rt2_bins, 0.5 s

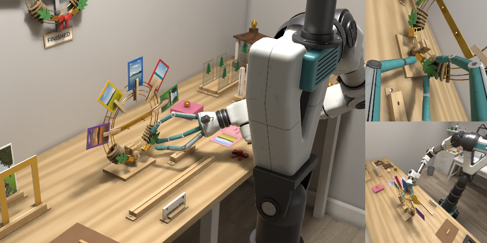R 549 -301 84, 75 57 -34, 66 -67 35, 48, tips 0 -29 199, 26 15 199, -27 15 200. Base. Camera -356 941 938, 49 -75 -46, -83 -56 2

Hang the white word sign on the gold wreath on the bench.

0 72 152 135 98 128 128 126 128 109 128 144 138 128 113 137 128 128 128 128
